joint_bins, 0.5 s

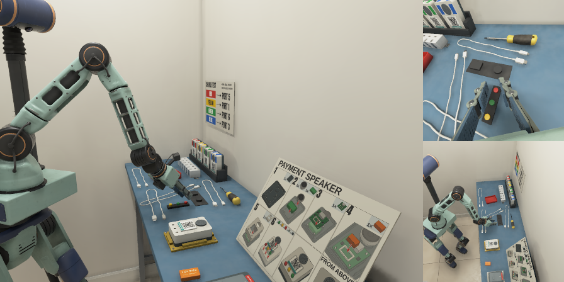R joints -42 40 -15 123 -58 -40 -151, 440 372 873, 25 65 -72, 93 -36 0, 29. Torso joints 368. Base. Camera 898 -672 1348, -30 93 -22, 95 31 0

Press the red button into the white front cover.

128 137 128 125 136 123 121 53 128 128 128 128
